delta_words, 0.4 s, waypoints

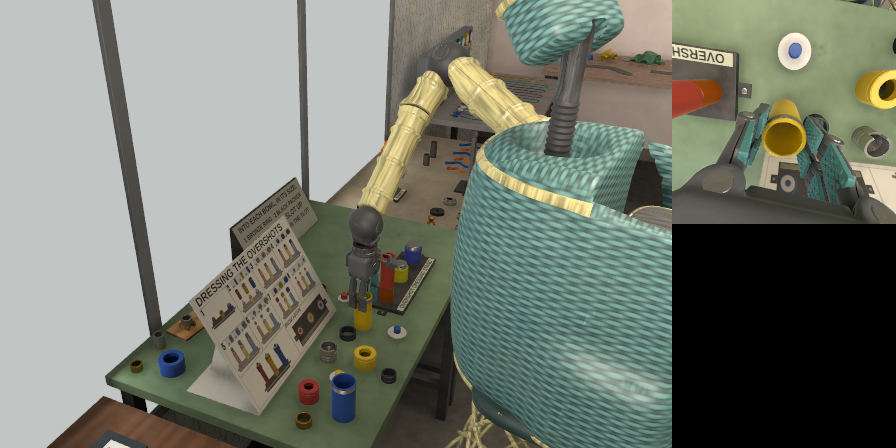R 76 974 1391, 0 100 1, -54 1 -84, 45. Base. Camera 1064, 0 47 88, 100 0 0

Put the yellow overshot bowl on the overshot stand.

R left 11 up 46 away 23 ccw 2 close 9 B500500500
